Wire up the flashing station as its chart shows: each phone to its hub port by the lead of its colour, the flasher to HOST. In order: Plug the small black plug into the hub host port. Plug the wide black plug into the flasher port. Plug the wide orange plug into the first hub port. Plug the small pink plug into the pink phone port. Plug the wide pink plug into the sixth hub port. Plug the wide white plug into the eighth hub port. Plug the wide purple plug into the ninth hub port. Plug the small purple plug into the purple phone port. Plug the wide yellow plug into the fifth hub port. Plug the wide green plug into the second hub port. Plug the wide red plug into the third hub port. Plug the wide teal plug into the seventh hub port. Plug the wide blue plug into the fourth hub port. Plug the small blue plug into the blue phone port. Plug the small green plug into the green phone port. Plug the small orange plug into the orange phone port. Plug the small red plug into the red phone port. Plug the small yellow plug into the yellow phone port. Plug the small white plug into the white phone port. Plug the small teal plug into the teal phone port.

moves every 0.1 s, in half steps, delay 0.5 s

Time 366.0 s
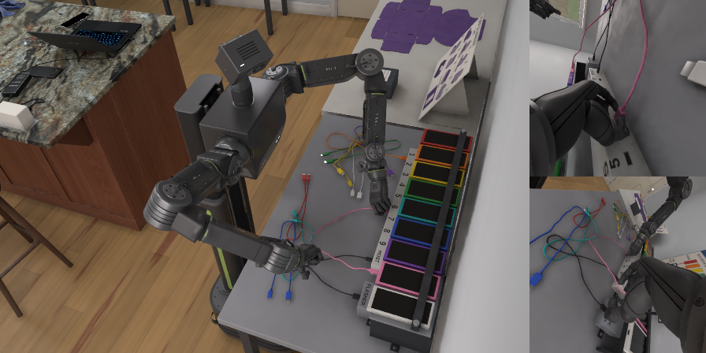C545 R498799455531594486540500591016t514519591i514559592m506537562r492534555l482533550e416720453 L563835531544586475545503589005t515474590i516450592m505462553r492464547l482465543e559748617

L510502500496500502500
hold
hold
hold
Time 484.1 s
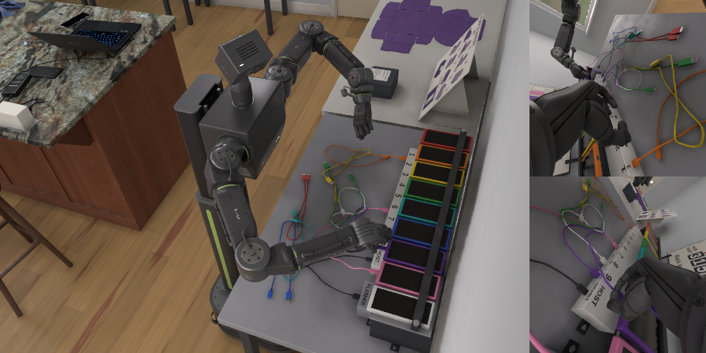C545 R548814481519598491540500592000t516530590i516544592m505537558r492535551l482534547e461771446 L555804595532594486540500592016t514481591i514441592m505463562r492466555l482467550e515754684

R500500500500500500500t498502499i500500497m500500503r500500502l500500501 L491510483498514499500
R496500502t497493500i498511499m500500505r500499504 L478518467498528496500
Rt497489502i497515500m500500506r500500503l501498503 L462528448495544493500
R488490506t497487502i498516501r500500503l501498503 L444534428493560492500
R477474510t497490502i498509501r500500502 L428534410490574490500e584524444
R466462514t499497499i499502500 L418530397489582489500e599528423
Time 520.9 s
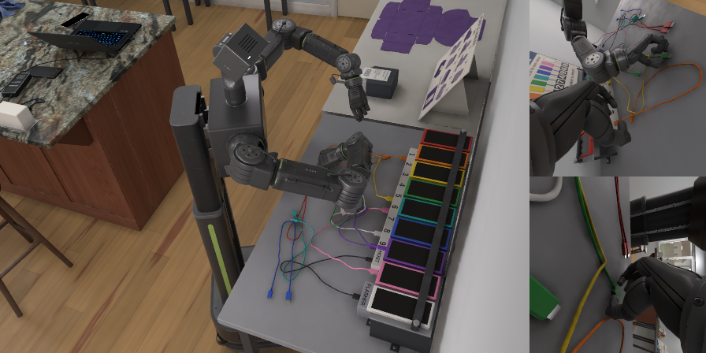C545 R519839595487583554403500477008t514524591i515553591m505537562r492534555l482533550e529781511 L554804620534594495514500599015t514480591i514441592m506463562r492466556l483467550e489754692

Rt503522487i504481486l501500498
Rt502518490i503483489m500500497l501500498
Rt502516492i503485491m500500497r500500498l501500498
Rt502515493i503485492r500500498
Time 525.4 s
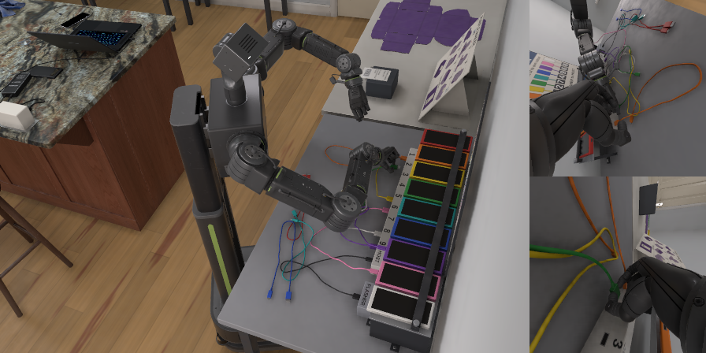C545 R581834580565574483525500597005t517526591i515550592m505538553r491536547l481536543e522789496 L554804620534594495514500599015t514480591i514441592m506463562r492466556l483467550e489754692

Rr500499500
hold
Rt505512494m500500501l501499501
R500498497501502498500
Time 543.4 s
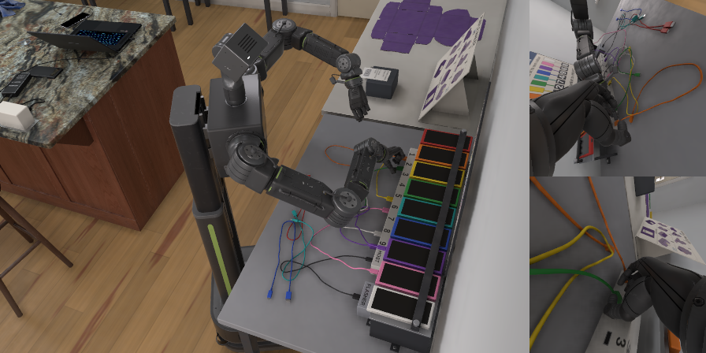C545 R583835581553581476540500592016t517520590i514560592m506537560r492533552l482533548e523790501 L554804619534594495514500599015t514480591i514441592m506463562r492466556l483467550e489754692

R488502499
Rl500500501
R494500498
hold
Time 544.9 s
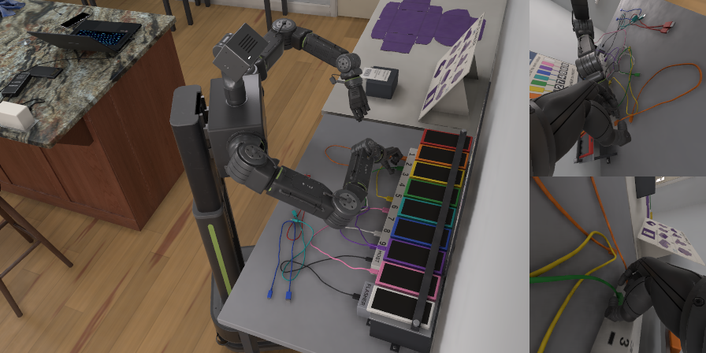C545 R581835580554581476540500592011t514522590i514555592m506537562r492533556l482533550e522791500 L554804620534594495514500599015t514480591i514441592m506463562r492466556l483467550e489754692

Rt500503500i501495500
R498498499t500504500i501495500
R502496501t500504500
R506496502t500504500i501495499
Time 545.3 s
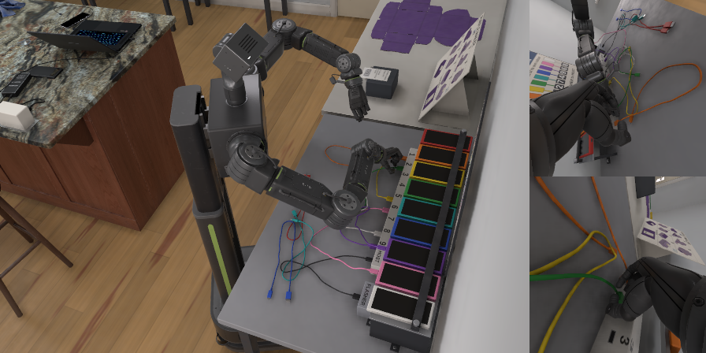C545 R581835580554581476540500592005t515525591i515549592m506537562r492533556l482533550e522791499 L554804620534594495514500599015t514480591i514441592m506463562r492466556l483467550e489754692

R514498498t500500499i500499499
R523500493t501509495i502491494m500500498r500501498l500500499
R521498489t502519488i503483486m500500497r500500497l500500498
R516494490t503526482i506478480l501500498
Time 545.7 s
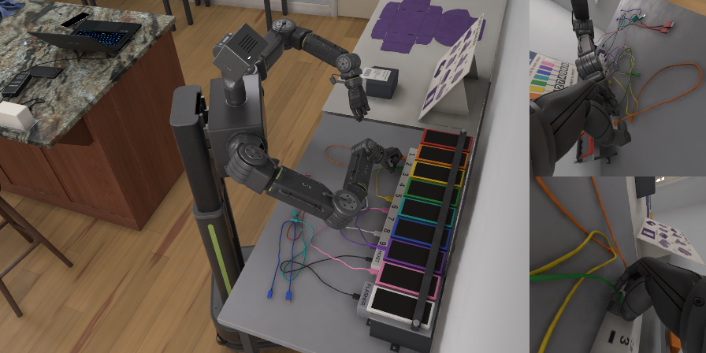C545 R581835580554581476540500592000t515529591i516544592m506537562r492533556l482533550e522791500 L554804620534594495514500599015t514480591i514441592m506463562r492466556l483467550e489754692

Rm500500497r500500498l501500498
R510498490i505480482r500500498l501500498
Rm500500497r500500498
R510500490r500500498l500500498
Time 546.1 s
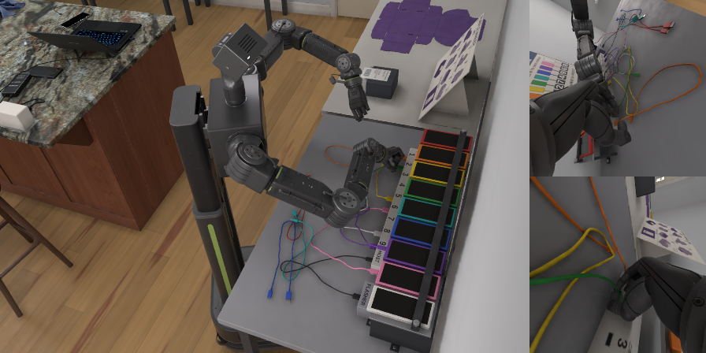C545 R583835581553581477540500592000t516530589i516541590m506537561r492534554l482533549e523790501 L554804620534594495514500599015t514480591i514441592m506463562r492466556l483467550e489754692

Rm500500497r500500498l500500498
hold
Ri505480483m500500498r500500498l500500498
Rm500500498
Rt502523484
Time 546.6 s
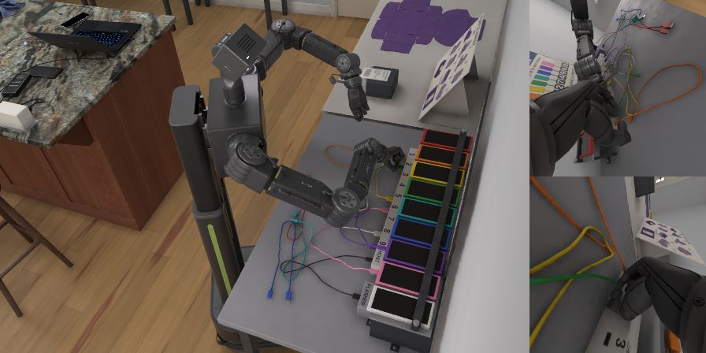C545 R583835581554581477540500592000t517531589i517541589m506537557r492534551l482533546e523790500 L554804620534594495514500599015t514480591i514441592m506463562r492466556l483467550e489754692

R505498494t501517490i503487490m500500501r500500501l500500501
R498498499t498502499i499504499m499499504
R497498500t497490502i497516502m499499505r500500505l500500504
R494496501t497488503i497518502
R485480506t497486503i498518502m500500502
R470462509500496500500t497490501i499508501m500501504r500500502l500500501
R451436510500482500500t499497499i500501500l500500501
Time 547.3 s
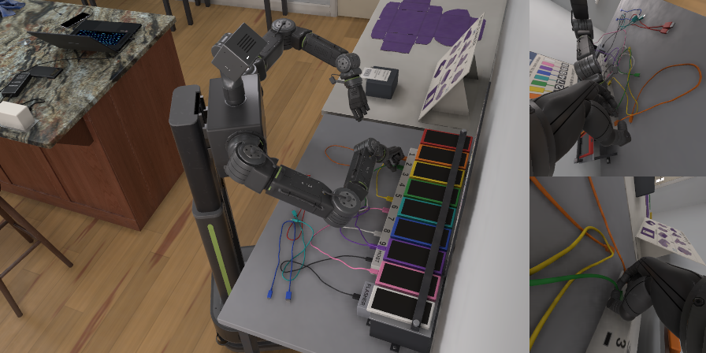C545 R583835580554581477540500592000t517531589i516542589m506537555r492533550l482533545e522790500 L554804620534594495514500599015t514480591i514441592m506463562r492466556l483467550e489754692

R433416508500464500500t500502499i500497500l500500501e509452456
R415398502500440503500m500500501r500501501l500500502
R398392496500422503500t501503500
R381410493500408503500
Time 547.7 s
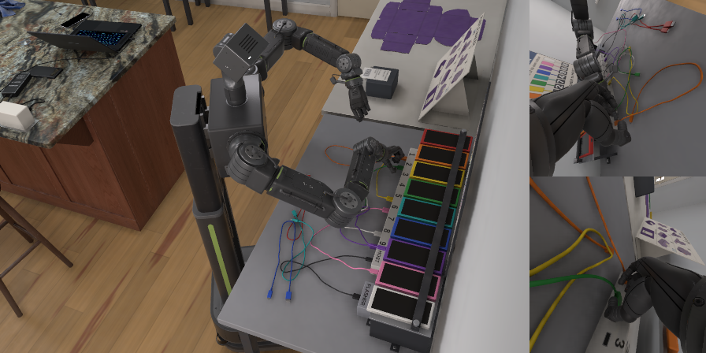C545 R581832581554581477540500592019t514517591i514562591m505536560r492533554l482533548e523790500 L555804620534594495514500599015t514480591i514441592m506463562r492466556l483467550e489754692

R367440492500402503500
R354482492500400503500
R345516493500400503500
R341538492501400506500
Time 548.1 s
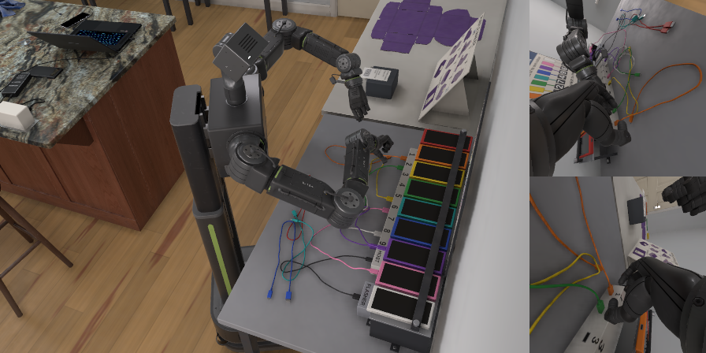C545 R569817583558581492513500599016t514519591i514559591m505537562r492534555l482533550e524780491 L554804620534594495514500599015t514480591i514441592m506463562r492466556l483467550e489754692

R338546492501400506500
R337550491499400504500
R338552492500400503500
R350554494500406503500
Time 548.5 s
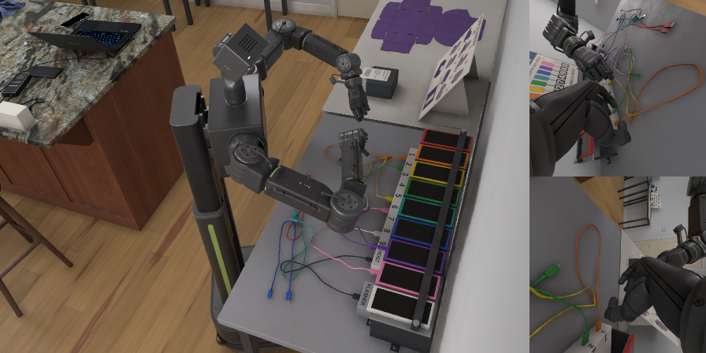C545 R546812583553582523458501591015t514520591i514559591m505537562r492534555l482533550e521771480 L554804620534594495514500599015t514480591i514441592m506463562r492466556l483467550e489754692

R370554494500416503500
R400546495499434504500e510534539
R428536497499452502500
R458522498499472502500
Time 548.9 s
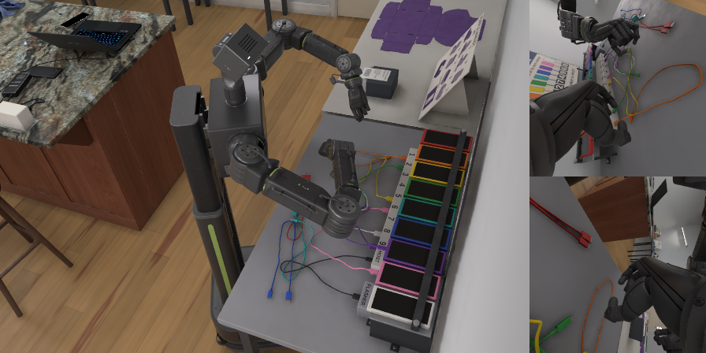C545 R519820583532582547416501554015t514520591i514559591m505537562r492534555l482533550e520774478 L554804620534594495514500599015t514480591i514441592m506463562r492466556l483467550e489754692

hold
hold
hold
hold
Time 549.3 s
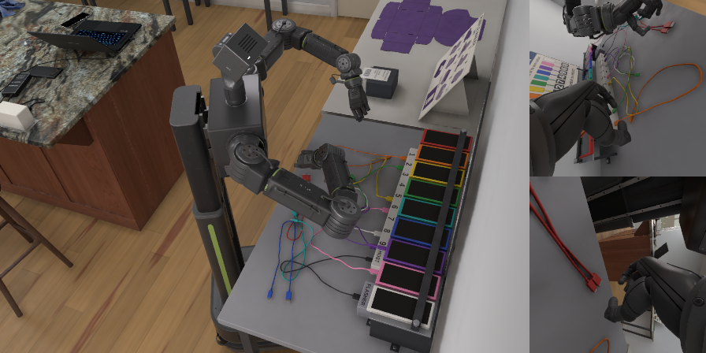C545 R500828582509583555401500516015t514520591i514559591m505537562r492534555l482533550e521780484 L554804620534594495514500599015t514480591i514441592m506463562r492466556l483467550e489754692

R496512512500492500500
R496526525500486500500
R496536535500480500500
R496538538500480500500
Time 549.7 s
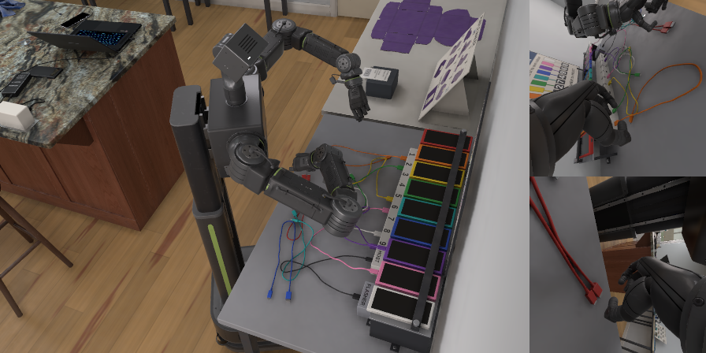C545 R498829582506583556401500510015t514520591i514559591m505537562r492534555l482533550e521781485 L554804620534594495514500599015t514480591i514441592m506463562r492466556l483467550e489754692

R495538526500486500500
R496536512
R498526493
R499514479
R499504472
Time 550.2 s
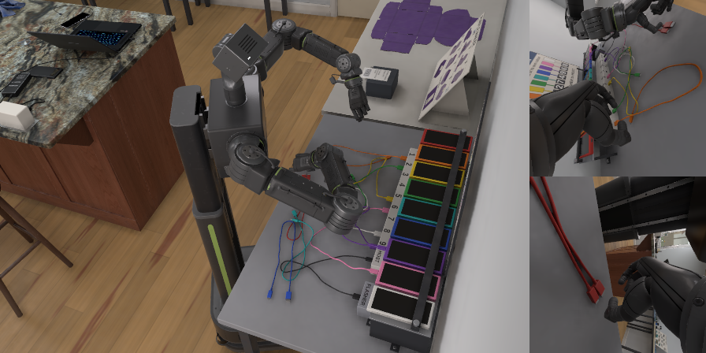C545 R497833586501583556400500502015t514520591i514559591m505537562r492534555l482533550e523784493 L554804620534594495514500599015t514480591i514441592m506463562r492466556l483467550e489754692

R499500469
R499500469e493490474
R498502470
R499500479
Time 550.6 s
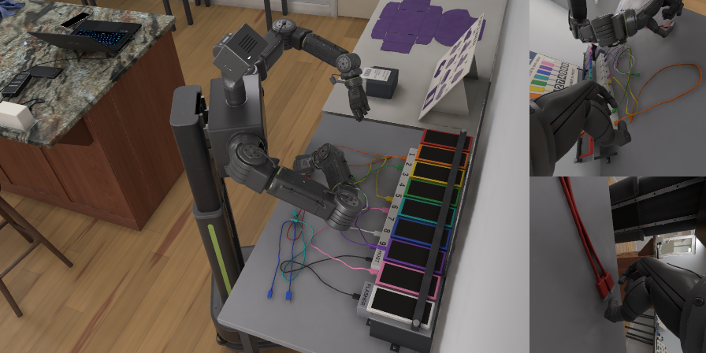C545 R497839588498583556400499498015t514520591i514559591m505537562r492534555l482533550e522787494 L554804620534594495514500599015t514480591i514441592m506463562r492466556l483467550e489754692

R498500486
R499500494t500501499i500498499
Rt501503499i501495499m500500497r499500498l501500498
Ri501496499
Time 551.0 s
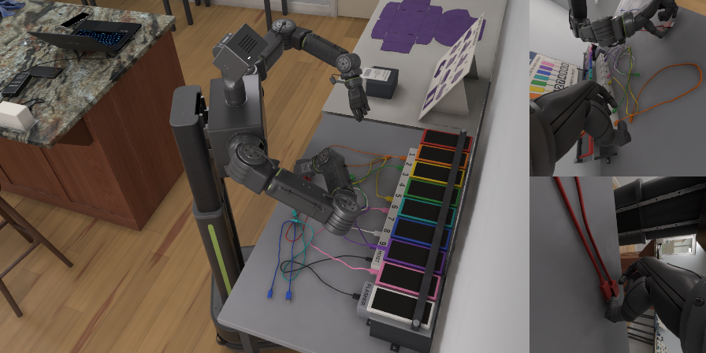C545 R497839584499583556400500498015t514520591i514559591m505537562r492534555l482533550e521786490 L554804620534594495514500599015t514480591i514441592m506463562r492466556l483467550e489754692

Rt500498501i500502501m500500501r500500501l501500500
Rl500500501
R497502498
R498504499i499502501
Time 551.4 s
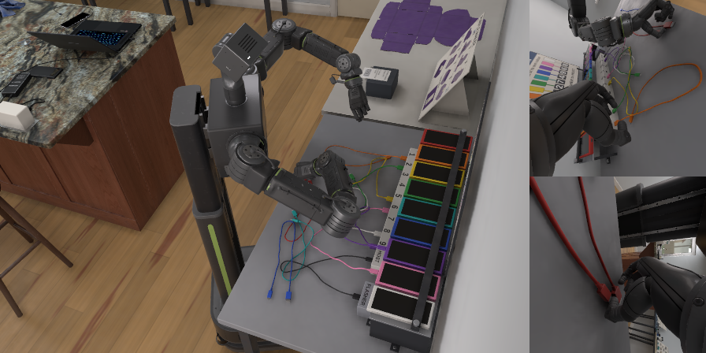C545 R497839581499583556400500498014t514521590i514558591m505537562r492534555l482533550e520786488 L554804620534594495514500599015t514480591i514441592m506463562r492466556l483467550e489754692

R498506499500498500500i499502501
R498498499
R498498499500500500500
Rt501498501
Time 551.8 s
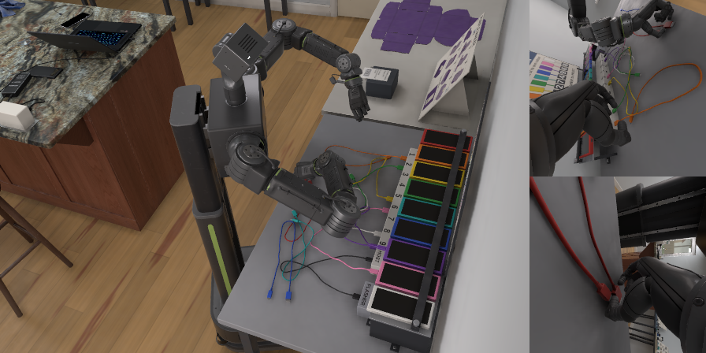C545 R497839581498583556400500498014t514520590i514558591m505537562r492534556l482533550e520786489 L554804620534594495514500599015t514480591i514441592m506463562r492466556l483467550e489754692

hold
hold
hold
Rt501505500i501495500
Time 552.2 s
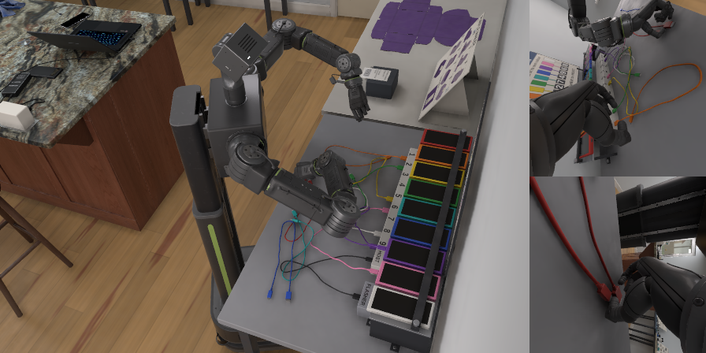C545 R497839581498583556400499497016t514520591i514559592m505537563r492534556l482533550e520786489 L554804620534594495514500599015t514480591i514441592m506463562r492466556l483467550e489754692

hold
Ri501494500
Ri500495500
Ri500495500
Rt500502500i501495500
Rt500503500i501495500
Rt500502500
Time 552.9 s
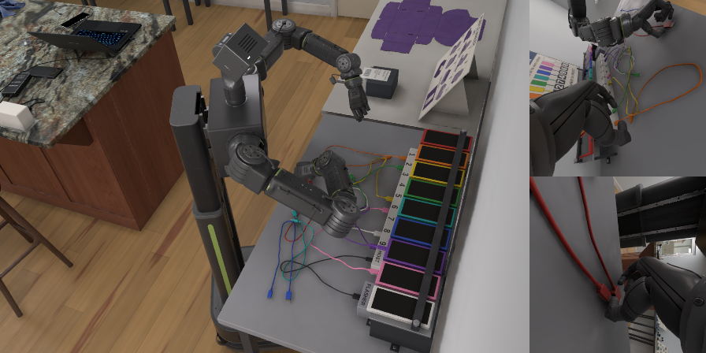C545 R497839581498583556400499498011t514523591i515556592m505537563r492534556l482533550e520786488 L554804620534594495514500599015t514480591i514441592m506463562r492466556l483467550e489754692

R498502499t501508496i502491495m500500499r500500499l500500499
Rt502518489i503483487m500500497r500500497l500500498
Rt503525483i505478481
Ri504478482m500500497l501500498
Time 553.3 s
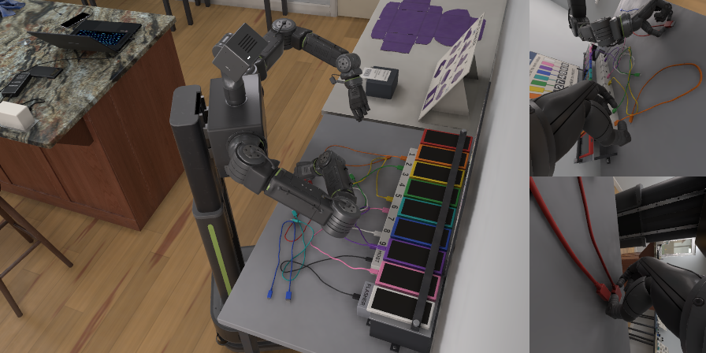C545 R497839581498583556400499498007t514525591i515551592m505537562r492534556l482533550e520786488 L554804620534594495514500599015t514480591i514441592m506463562r492466556l483467550e489754692

Rt504526483i505476482m500500497r500500498l501500498
Rr500500498
Ri505476481m500500497r500500498l500500498
hold
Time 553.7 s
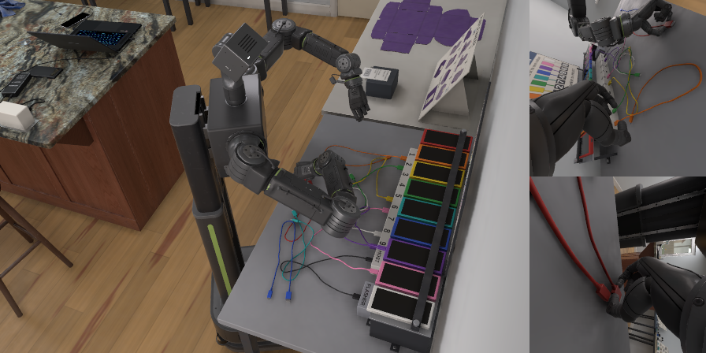C545 R497839582498583556400499498005t515526590i516550591m505537561r492534554l482533549e520786489 L554804620534594495514500599015t514480591i514441592m506463562r492466556l483467550e489754692

Rt504525482i506476480m500500498r500500498l500500498
Rm500500498r500500498
hold
Rm500501498r499501498l500501499
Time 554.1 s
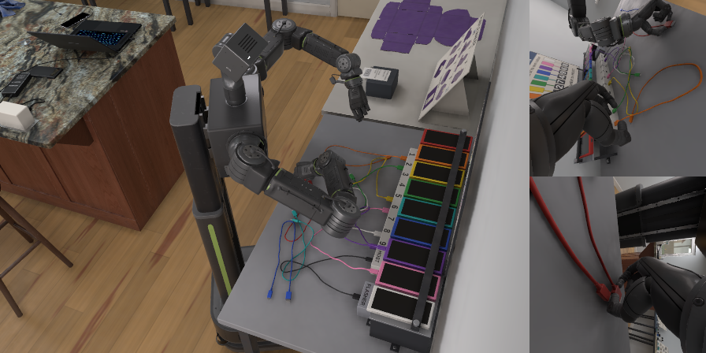C545 R497839581498583556400499498005t514526591i515550592m505537557r492534552l483533547e520786488 L554804620534594495514500599015t514480591i514441592m506463562r492466556l483467550e489754692

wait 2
R501482498501502498500
R507462498501506498500
R525444497503522500500t503523484i505477482m500500499r500501499l500501499
R541438494503536500500t502519487i504480486
R545448492504540501500t501515491i503484490m500501498r500501498l500501498
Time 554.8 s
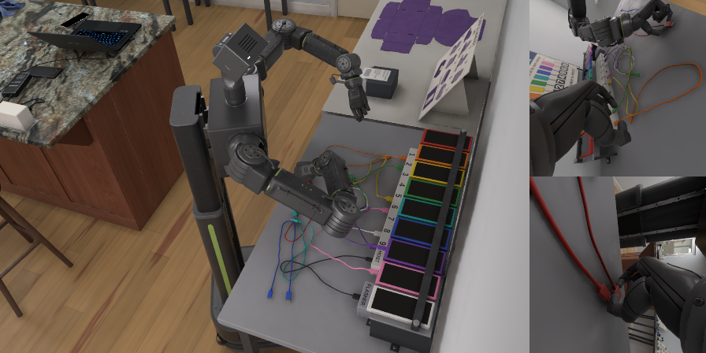C545 R497839581498583556400500498005t515527591i515550592m505538553r491535548l482534544e520786488 L554804620534594495514500599015t514480591i514441592m506463562r492466556l483467550e489754692

R539460492503534500500t501513492i503486491
R532472495503530500500i502486492r500501499
R535474494503530500500t501512493i503487492m500500501e493480477
R553470494504542498500l500500501e489474466
